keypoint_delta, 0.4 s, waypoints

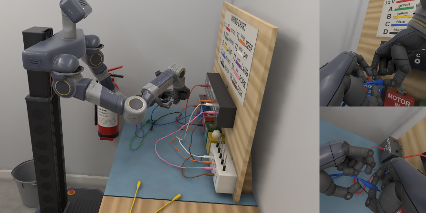R 133 626 1423, -2 100 -3, 41 3 91, 0, tips 18 36 105, 20 56 107, 7 45 62, -10 43 56, -22 42 51. L 115 620 1439, 95 26 -19, -32 64 -70, 11, tips 18 -28 106, 18 -66 108, 6 -43 74, -10 -40 66, -22 -39 60. Base. Camera 786, 3 41 91, 100 -7 0

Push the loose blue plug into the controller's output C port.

R500500500t503513493i502486491m500500500r500500500l501500500 L500500500503497505499505496t500495500i500504500m500500500r500500500l500500500 B500500500
